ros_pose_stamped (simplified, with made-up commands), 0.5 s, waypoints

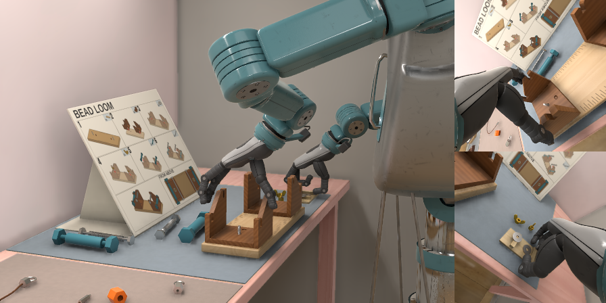R 375 -325 6, 0 0 -100, 100 1 0, 17, tips 17 25 106, 17 70 107, 6 44 74. L 399 111 91, -1 20 -98, -100 1 2, 96, tips 15 24 116, 21 -117 118, 4 -118 119. Base. Camera -91 1437 471, 36 -92 -19, -93 -36 0
right_pose: {position: {x: 0.3750, y: -0.3247, z: 0.0064}, orientation: {x: 0.702, y: 0.712, z: -0.001, w: 0.000}}
right_gripper: {position: 0.0171}
right_thumb: {thumb_x: 0.0166, thumb_y: 0.0246, thumb_z: 0.1063}
right_index: {index_x: 0.0171, index_y: 0.0696, index_z: 0.1073}
right_middle: {middle_x: 0.0061, middle_y: 0.0437, middle_z: 0.0740}
left_pose: {position: {x: 0.3988, y: 0.1113, z: 0.0907}, orientation: {x: -0.699, y: 0.709, z: 0.074, w: 0.064}}
left_gripper: {position: 0.0960}
left_thumb: {thumb_x: 0.0152, thumb_y: 0.0238, thumb_z: 0.1165}
left_index: {index_x: 0.0214, index_y: -0.1170, index_z: 0.1176}
left_middle: {middle_x: 0.0041, middle_y: -0.1179, middle_z: 0.1188}
base: {forward: 0.0000, left: 0.0000, turn_left: 0.000}

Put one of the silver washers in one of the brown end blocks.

right_pose: {position: {x: 0.3752, y: -0.3246, z: 0.0016}, orientation: {x: 0.702, y: 0.712, z: 0.000, w: 0.001}}
right_gripper: {position: 0.0099}
right_thumb: {thumb_x: 0.0176, thumb_y: 0.0295, thumb_z: 0.1063}
right_index: {index_x: 0.0171, index_y: 0.0647, index_z: 0.1073}
right_middle: {middle_x: 0.0069, middle_y: 0.0437, middle_z: 0.0742}
left_pose: {position: {x: 0.3988, y: 0.1113, z: 0.0905}, orientation: {x: -0.699, y: 0.709, z: 0.074, w: 0.064}}
left_thumb: {thumb_x: 0.0153, thumb_y: 0.0239, thumb_z: 0.1164}
left_index: {index_x: 0.0215, index_y: -0.1171, index_z: 0.1171}
left_middle: {middle_x: 0.0042, middle_y: -0.1173, middle_z: 0.1187}
base: {forward: -0.0001, left: -0.0001, turn_left: 0.000}
